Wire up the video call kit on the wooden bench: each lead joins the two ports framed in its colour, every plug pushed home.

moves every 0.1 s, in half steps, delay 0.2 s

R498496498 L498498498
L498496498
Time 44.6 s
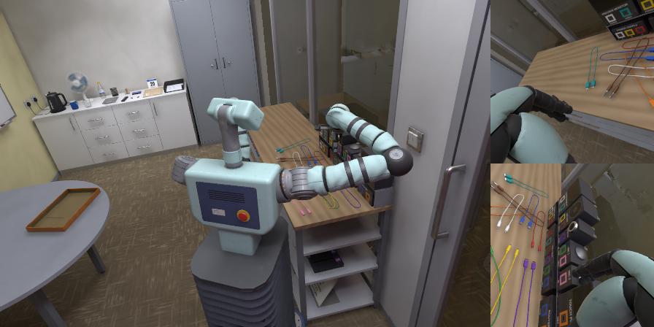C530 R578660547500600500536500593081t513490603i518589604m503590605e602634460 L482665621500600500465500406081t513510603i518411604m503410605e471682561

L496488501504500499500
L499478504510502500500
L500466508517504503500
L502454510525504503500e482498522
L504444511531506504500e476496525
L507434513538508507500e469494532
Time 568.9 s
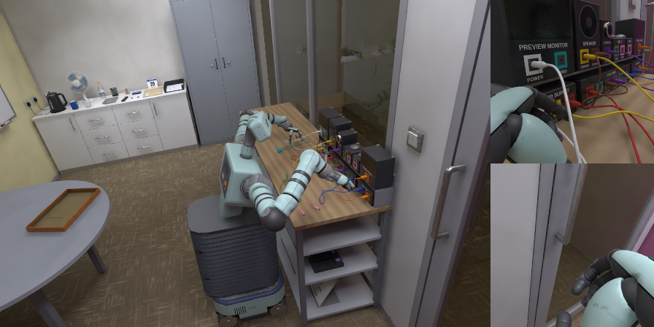C530 R580693515541585532562500422013t514521590i514557591m505537562e501687469 L553735720492568427409526534049t513503604i513419606m505463562e477685729

L451514532522552510500
L449514532523554512500
L456510527520546508500
L469506518515534505500
L481502510511522502500
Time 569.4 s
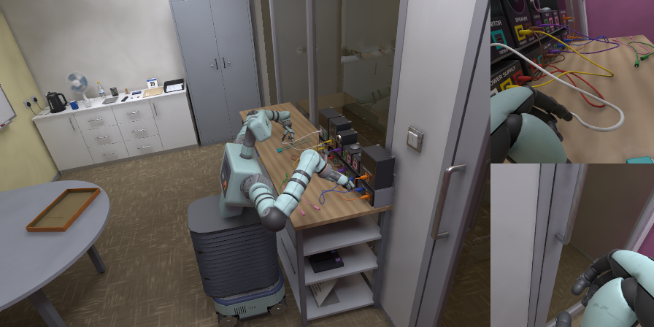C530 R580693515541585532562500422013t514521590i514557591m505537562e501687469 L538740731458580456436508576049t513503604i513418605m505463562e488687728

L492498501504510501500
hold
hold
hold
hold
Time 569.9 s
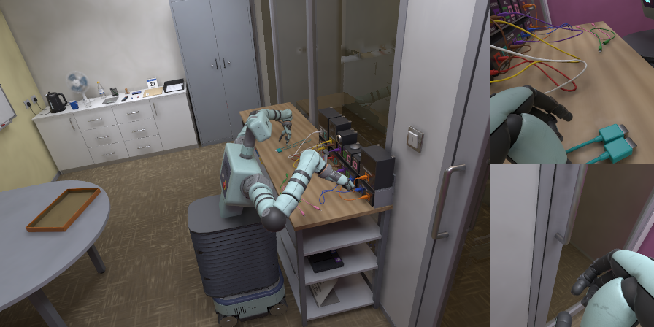C530 R580693515541585532562500422013t514521590i514557591m505537562e501687469 L534741734450581471450500587049t513503604i513418605m505463562e490687727

L499496496
hold
hold
hold
hold
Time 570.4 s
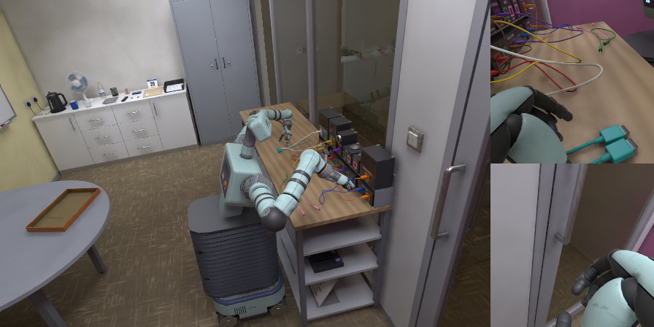C530 R580693515541585532562500422013t514521590i514557591m505537562e501687469 L534741734450581471450500587049t513503604i513418605m505463562e490687727

hold
hold
hold
hold
hold
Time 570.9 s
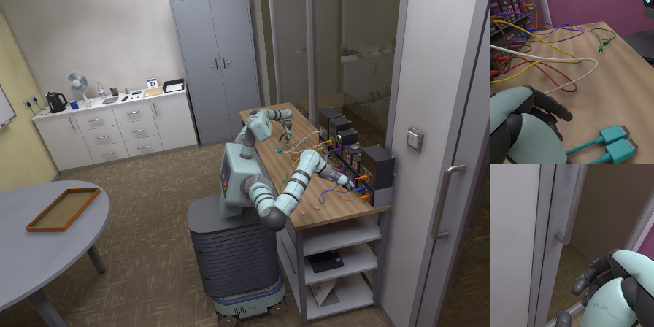C530 R580693515541585532562500422013t514521590i514557591m505537562e501687469 L534741734450581471450500586049t513503604i513418605m505463562e490687727

hold
L500498498
Le495518505
Le490524510
Le487526508
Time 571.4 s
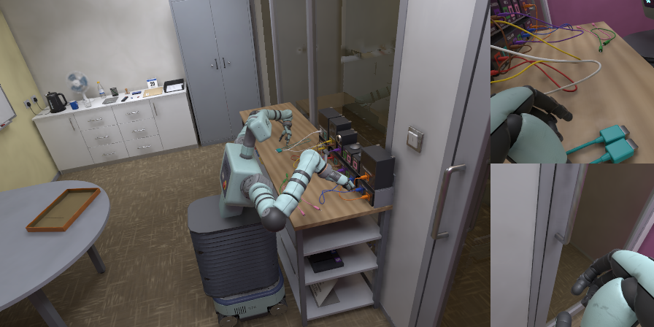C530 R580693515541585532562500422013t514521590i514557591m505537562e501687469 L534741734450581471450500586049t513503604i513418605m505463562e491687727

Le488526510
Le486528511
Le486528511
Le486530511
Le473556519
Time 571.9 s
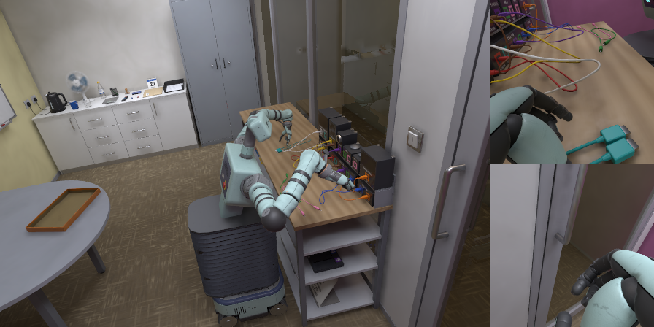C530 R580693515541585532562500422013t514521590i514557591m505537562e501687469 L534741734450581471450500586049t513503604i513418605m505463562e491687727

Re504498501 Le473584517
Le476590515
Le480578512
L491492506e487556507
L490496500500498500500e492536501
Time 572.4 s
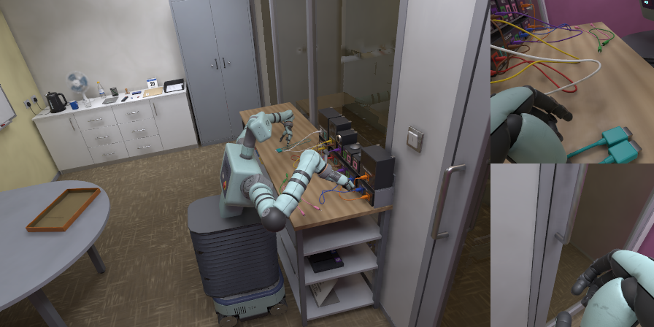C530 R581693515541585533562500422013t514521590i514557591m505537562e501687469 L535742733449581471451500587049t513503604i513418605m505463562e487698730

L478500494503500504500e482514503
L464504491503500506500e471508508
L451504489503500507500e456528506
L443506490504498509500e454540507
L439508491504498511500e450532503
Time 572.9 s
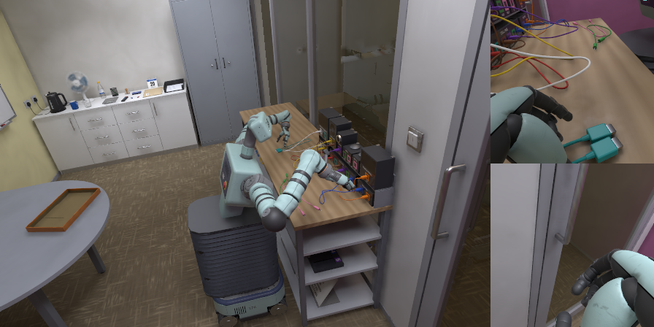C530 R581693515541585533562500422013t514521590i514557591m505537562e501687469 L530742734447580472450497586049t513503604i513418605m505463562e480706732

L443510488504498511500e454522503
L453514490504498509500e465526500
L466520492503500507500e482530499
L483520495e493526497
L496516499e504520497
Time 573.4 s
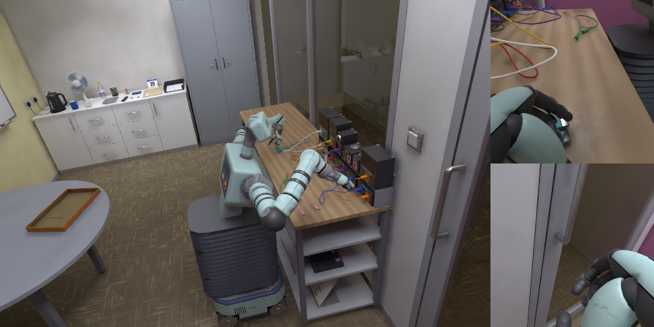C530 R580693515541585532562500422013t514521590i514557591m505537562e501687469 L515746731440576475449488585049t513503604i513418605m505463562e466714732

L505508503
L511502504
L512498498
L509496492498500500500
L505496493
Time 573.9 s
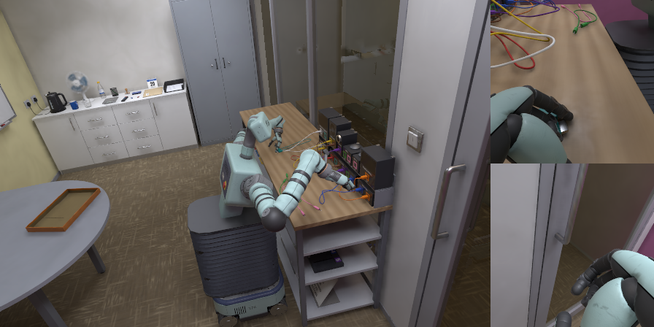C530 R580693515541585532562500422013t514521590i514557591m505537562e501687469 L515750732439575475449487585049t513503604i514419606m505463562e466718732

Li499499499
hold
hold
hold
L498488498
L498480498500498500500
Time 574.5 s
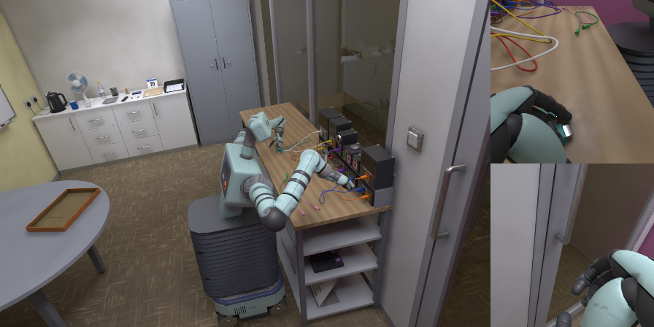C530 R580693515541585532562500422013t514521590i514557591m505537562e501687469 L516750731439575475449487585050t513503604i512418605m505463562e467719732

L502472500500496498500i500500501
L509470502
L525474503497500494500
L542482504494502491500
L550486507494502489500
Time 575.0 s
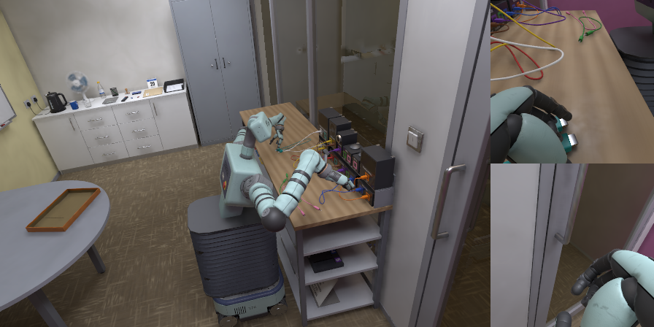C530 R580693515541585532562500422013t514521590i514557591m505537562e501687469 L518744731440575473448489584050t513503604i512418606m505463562e468715732

L550488507493502487500
L538490505494502489500
L525492503497502493500
L513494502
hold
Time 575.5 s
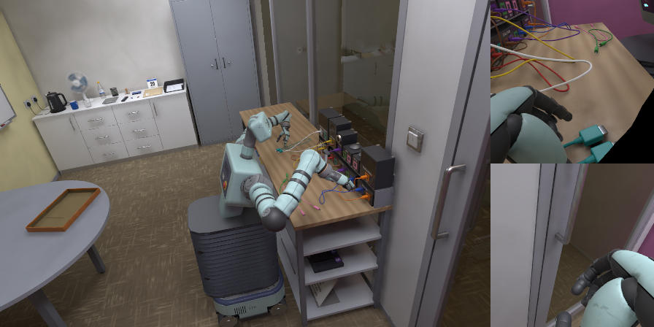C530 R581693515541585532562500422013t514521590i514557591m505537562e501687469 L530742733446579469449498586050t513503604i512418606m505463562e481712731

L498498498500500500500
hold
hold
hold
Le502486500
Le502472500
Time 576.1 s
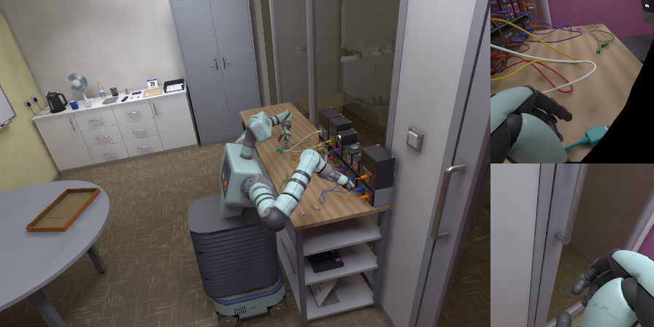C530 R580693515541585532562500422013t514521590i514557591m505537562e501687469 L532742733447579469449500586050t513503604i512418606m505463562e483711731

Le504468499
Le504468497
Le510470498
Le509470496
Le507472495
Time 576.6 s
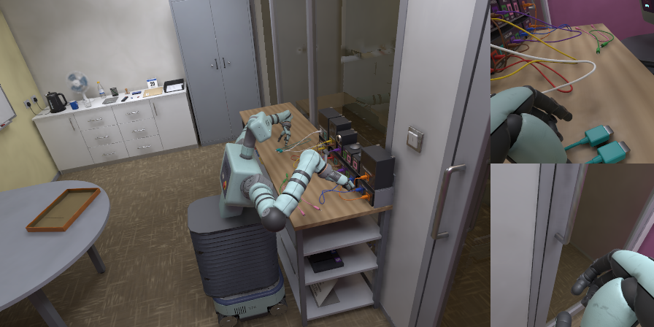C530 R580693515541585532562500422013t514521590i514557591m505537562e501687469 L532742733447579469449499586050t513503604i512418606m505463562e483704731

Le511476496
Le513476495
Le515476495
Le513478495
Re504498501 Le517478493
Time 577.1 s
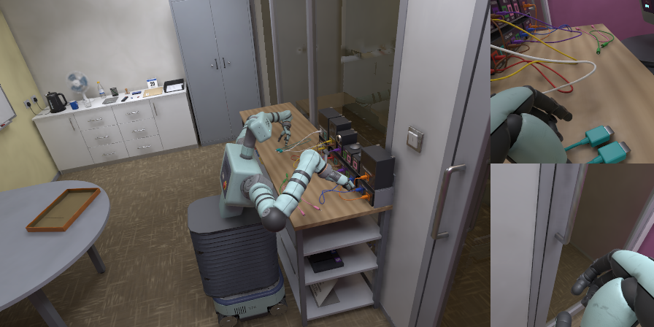C530 R580693515541585532562500422013t514521590i514557591m505537562e501687469 L532742733447579469449500586050t513503604i512418606m505463562e485695730

Re504500501 Le519478492
L498498498e520480490
Le522480488
Le526476487
Le524482489
